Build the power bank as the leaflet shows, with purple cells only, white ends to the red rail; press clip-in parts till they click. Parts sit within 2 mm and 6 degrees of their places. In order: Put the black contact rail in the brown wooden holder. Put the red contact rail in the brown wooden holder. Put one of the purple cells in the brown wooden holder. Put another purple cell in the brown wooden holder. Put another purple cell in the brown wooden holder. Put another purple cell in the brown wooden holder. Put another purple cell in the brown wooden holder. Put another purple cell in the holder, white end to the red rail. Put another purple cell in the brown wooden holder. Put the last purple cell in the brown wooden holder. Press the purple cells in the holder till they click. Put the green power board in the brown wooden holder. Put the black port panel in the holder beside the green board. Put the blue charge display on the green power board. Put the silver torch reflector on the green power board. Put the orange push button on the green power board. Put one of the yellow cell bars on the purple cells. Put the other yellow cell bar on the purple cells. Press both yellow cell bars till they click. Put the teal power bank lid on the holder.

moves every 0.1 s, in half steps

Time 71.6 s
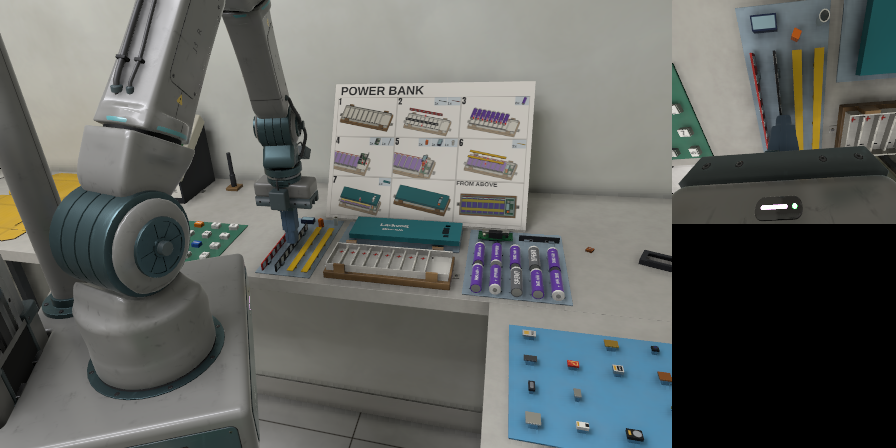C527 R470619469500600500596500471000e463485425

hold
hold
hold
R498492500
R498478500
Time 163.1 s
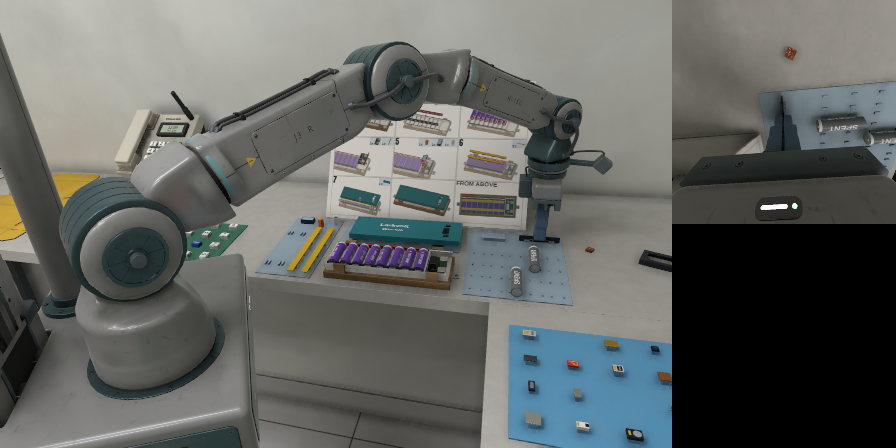C527 R588622461500600499470499405001e514535424

hold
R500486498
R500468498500498500500
R495452497500494500500
R487448494500488500500
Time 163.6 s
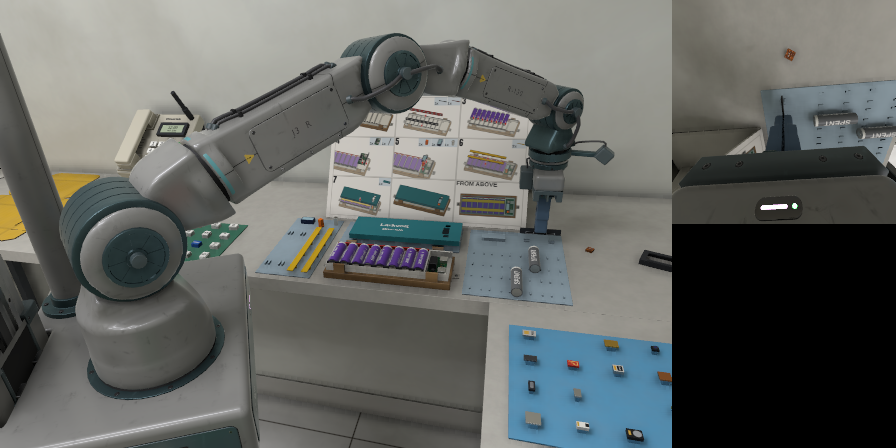C527 R588616461500600499472499404001e513532423

R462464482502466500500
R436482471502440498500
R409494457502416498500e452390470
R396498451504402497500
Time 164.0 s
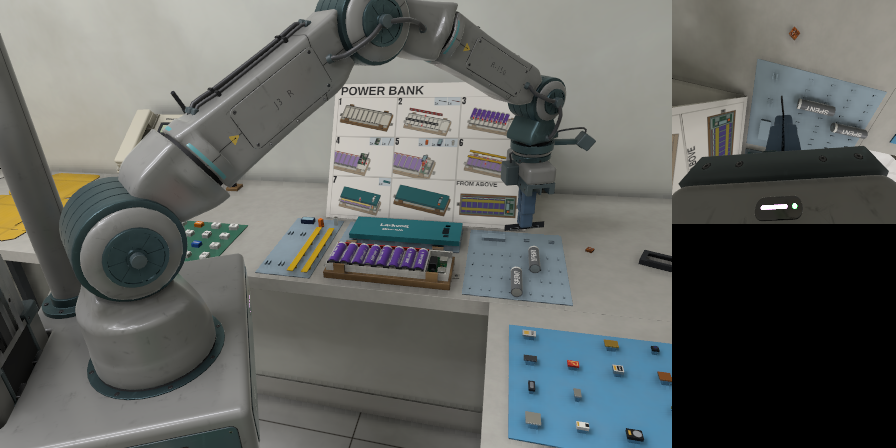C527 R576612455502600501511501401001e506513419

R389500448504396497500
R389500446501396496500
R390500450501398496500
R396502453501404496500
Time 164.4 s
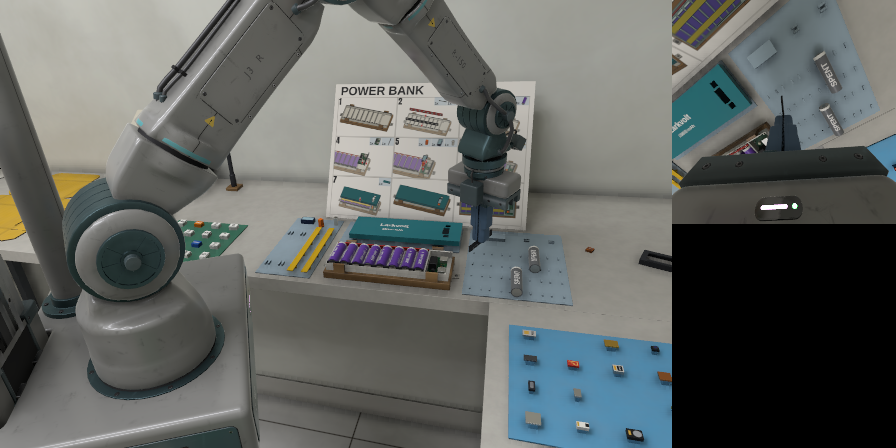C527 R553612445503600504576501435001e497494406

R420508461501424496500
R447514475500448498500
R474516488500474500500
R491512495
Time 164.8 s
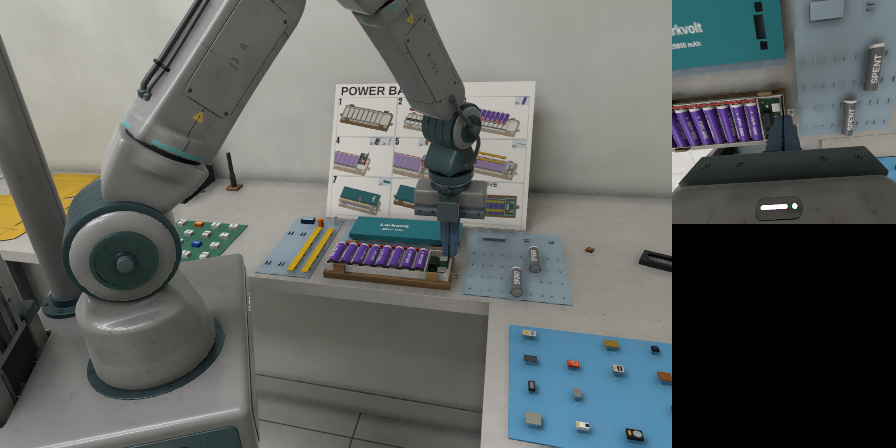C527 R541614439503600506595499470001e494489399

hold
hold
hold
R500504500
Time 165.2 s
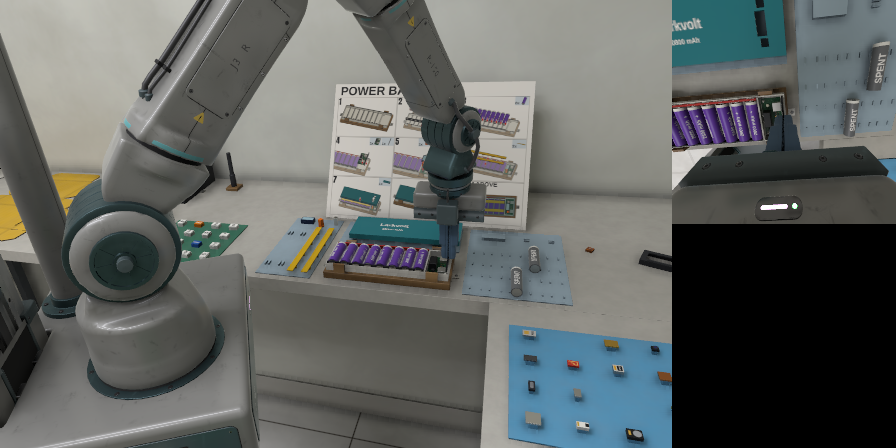C527 R540615439502600506595500470001e494489399

R500506500
R500506500
R500504498
R499502496498500500500
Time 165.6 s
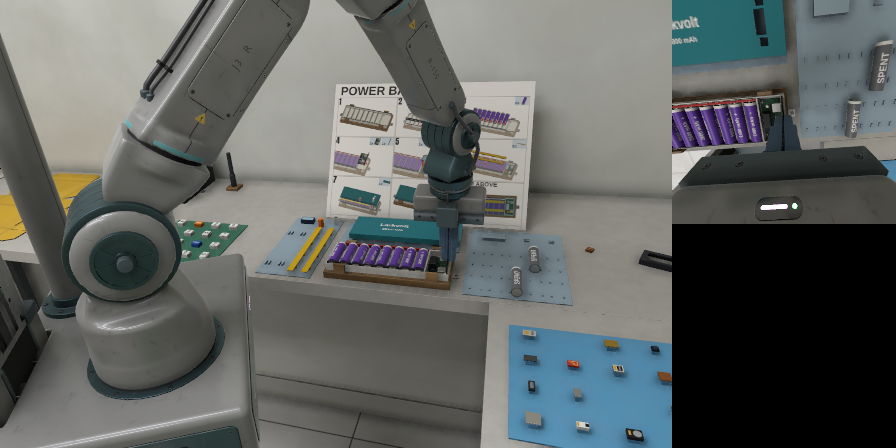C527 R540616439502600506595500470001e495490400

R499502496
R500504500494500503500
R500506500489500504500
R500508500489500504500
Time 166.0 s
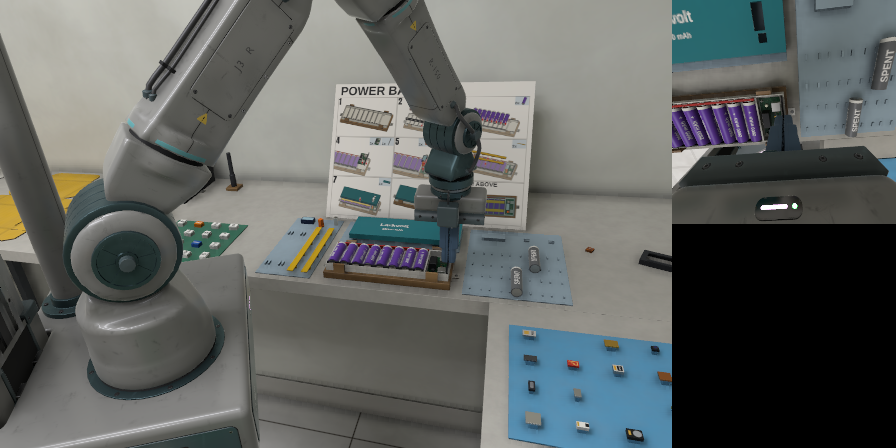C527 R540617438500600501595500470001e495491402

R500510500
R500512500
R500512500
hold
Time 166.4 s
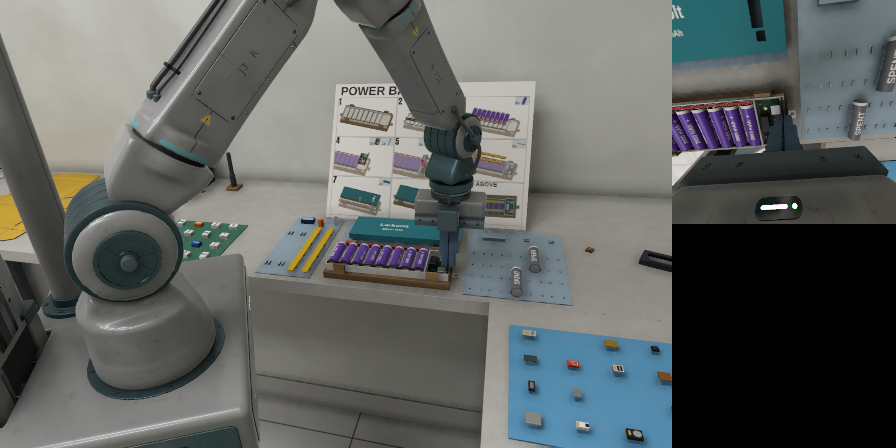C527 R540619438500600499595500470001e496493404

hold
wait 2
R500494500504500499500
R500486500508500497500
R500478500510500496500
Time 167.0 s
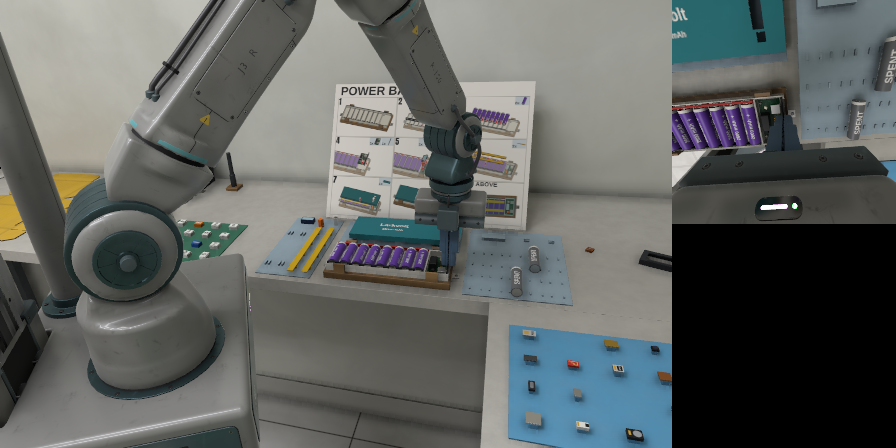C527 R540618438501600502595500470001e496492402

R500478502508500497500
R500486502506500499500
hold
hold
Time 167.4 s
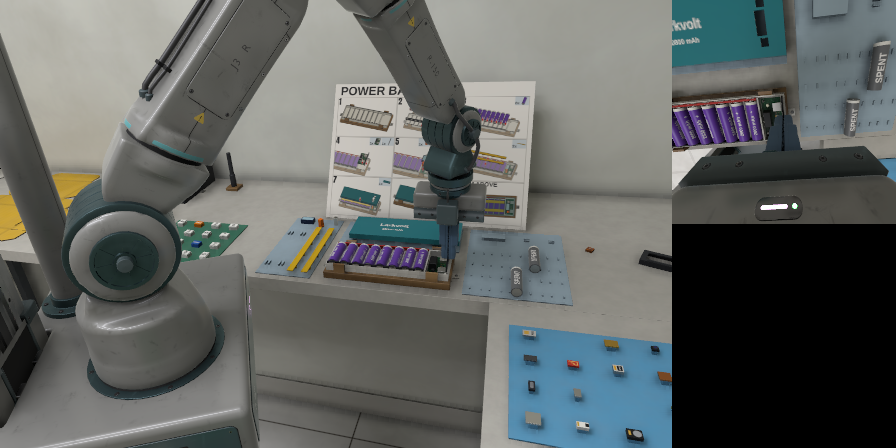C527 R540615439502600506595500470001e494490399

hold
R500502500
R502506500
R502506500
R500504498
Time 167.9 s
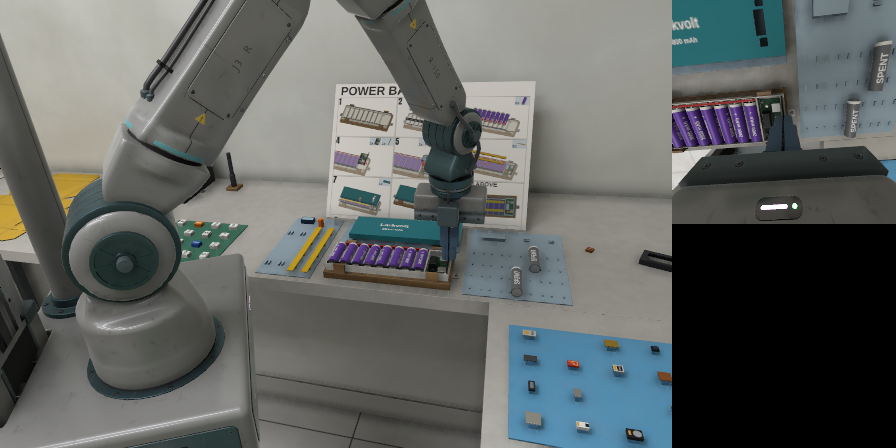C527 R541616439502600506595500470001e495490400

hold
R499504496498500500500
R500506498492500501500
R500506500488500502500
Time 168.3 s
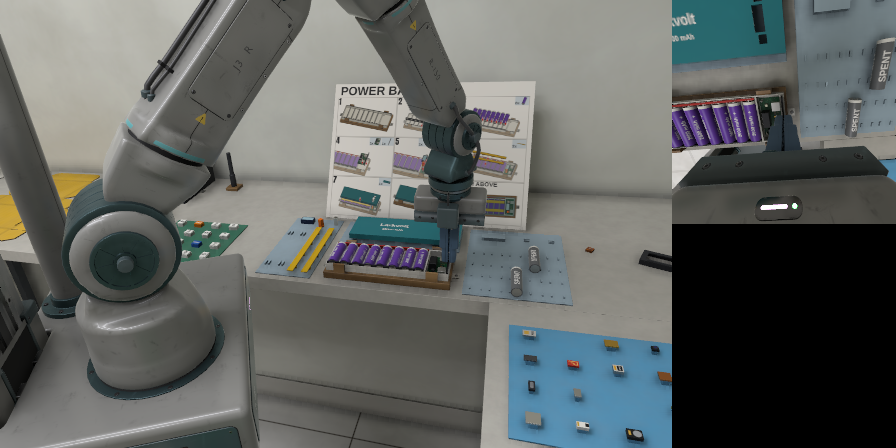C527 R540616438502600504595500470001e495491401

R500508500490500502500
R500510500
R500510500498500500500
R500510500
